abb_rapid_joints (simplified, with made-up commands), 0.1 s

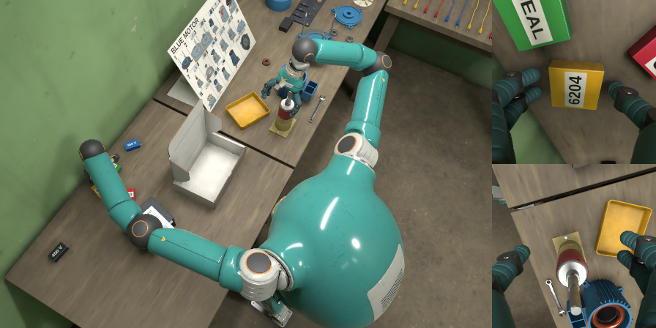R joints 73 94 -11 124 116 -100 59, 391 -273 1002, 8 21 -97, 100 -3 8, 97, tips 0 -58 146, 12 57 146, -12 57 147. L joints 103 45 -58 43 69 -91 13, 706 294 820, 8 13 -99, -99 11 -7, 72, tips 0 45 146, 12 -44 147, -12 -44 147. Torso joints 372. Base. Camera 15 449 2086, 26 -38 -89, -77 -63 5
T_ROB_R: MoveAbsJ [72.7,93.6,-10.6,123.9,116.1,-99.9,59.5], v10, fine, tool0;
T_ROB_R: g_MoveTo 97.4;
T_ROB_R: Set_thumb [0.0,-57.8,145.7];
T_ROB_R: Set_index [11.5,56.8,146.5];
T_ROB_R: Set_middle [-11.5,56.6,146.7];
T_ROB_L: MoveAbsJ [103.3,45.1,-58.0,42.9,69.2,-91.2,12.7], v10, fine, tool0;
T_ROB_L: g_MoveTo 71.7;
T_ROB_L: Set_thumb [0.0,45.2,145.6];
T_ROB_L: Set_index [11.5,-43.6,146.5];
T_ROB_L: Set_middle [-11.5,-43.8,146.8];
Set_torso [371.6];
Set_base [0.0,0.0,0.0];

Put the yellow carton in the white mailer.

T_ROB_R: g_MoveTo 97.3;
T_ROB_R: Set_thumb [0.0,-57.7,145.8];
T_ROB_R: Set_index [11.5,56.5,147.3];
T_ROB_R: Set_middle [-11.5,56.2,147.0];
T_ROB_L: MoveAbsJ [103.3,45.2,-58.0,43.1,69.2,-91.3,12.8], v10, fine, tool0;
T_ROB_L: g_MoveTo 69.9;
T_ROB_L: Set_thumb [0.0,43.2,145.6];
T_ROB_L: Set_index [11.5,-41.6,146.5];
T_ROB_L: Set_middle [-11.5,-42.8,146.9];
Set_base [-0.1,-0.3,0.0];
